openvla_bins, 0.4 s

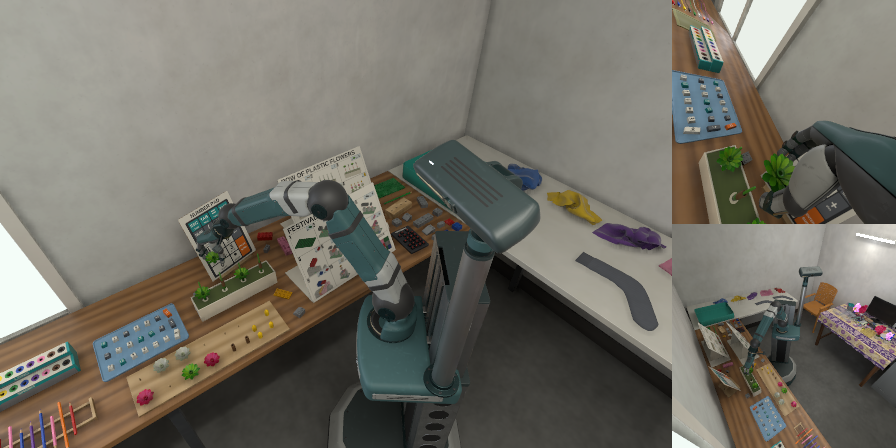R -409 112 1342, 3 75 66, -91 -26 34, 51, tips 16 14 125, 24 81 126, 6 79 126. Base. Camera 1192, -3 -75 -66

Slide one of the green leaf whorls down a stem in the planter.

128 129 130 128 129 128 131 128 128 128 128 128 128 128 127 128 128 128 128
